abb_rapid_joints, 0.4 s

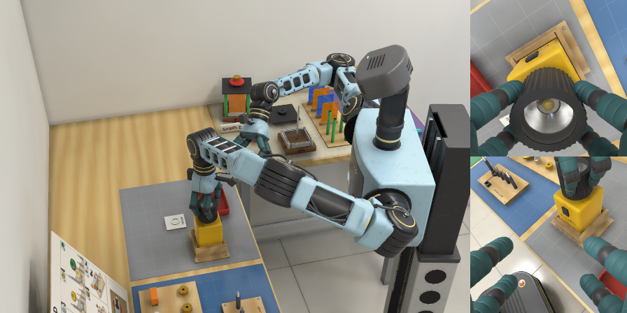R joints 36 86 -32 131 -60 53 -111, 400 -160 203, 22 74 -64, 86 -46 -24, 57, tips 19 -37 131, 19 37 131, -19 36 131, -19 -36 131. L joints 117 -1 -122 68 -51 74 129, 510 -29 154, 0 0 -100, 28 96 0, 38, tips 19 27 130, 19 -27 130, -19 -26 130, -19 25 131. Torso joints 642. Base. Camera 379 1243 1302, 3 -79 -61, -100 -3 -1
T_ROB_R: MoveAbsJ [35.8,86.5,-31.5,131.4,-60.3,52.5,-111.2], vmax, fine, tool0;
T_ROB_R: g_MoveTo 57.0;
T_ROB_R: Set_thumb [18.6,-36.7,131.3];
T_ROB_R: Set_index [18.6,36.5,131.1];
T_ROB_R: Set_middle [-18.6,36.0,130.9];
T_ROB_R: Set_ring [-18.6,-36.0,130.9];
T_ROB_L: MoveAbsJ [117.2,-1.2,-121.7,67.8,-51.4,74.3,129.5], vmax, fine, tool0;
T_ROB_L: g_MoveTo 38.0;
T_ROB_L: Set_thumb [18.8,26.8,130.3];
T_ROB_L: Set_index [18.6,-27.4,130.3];
T_ROB_L: Set_middle [-18.6,-25.5,130.1];
T_ROB_L: Set_ring [-18.6,25.4,130.6];
Set_torso [642.1];
Set_base [0.0,0.0,0.0];

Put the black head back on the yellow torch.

T_ROB_R: MoveAbsJ [35.8,86.5,-31.5,131.5,-60.4,52.5,-111.0], vmax, fine, tool0;
T_ROB_R: g_MoveTo 57.2;
T_ROB_R: Set_thumb [18.6,-36.8,131.3];
T_ROB_R: Set_index [18.6,36.7,131.1];
T_ROB_R: Set_middle [-18.6,36.6,130.9];
T_ROB_R: Set_ring [-18.6,-36.3,130.8];
T_ROB_L: MoveAbsJ [112.5,1.4,-114.2,68.2,-59.9,78.2,74.3], vmax, fine, tool0;
T_ROB_L: g_MoveTo 23.0;
T_ROB_L: Set_thumb [18.1,10.9,125.6];
T_ROB_L: Set_index [20.6,-1.3,121.3];
T_ROB_L: Set_middle [-15.6,-2.5,122.1];
T_ROB_L: Set_ring [-15.6,3.2,123.2];
Set_base [-0.1,0.0,0.0];
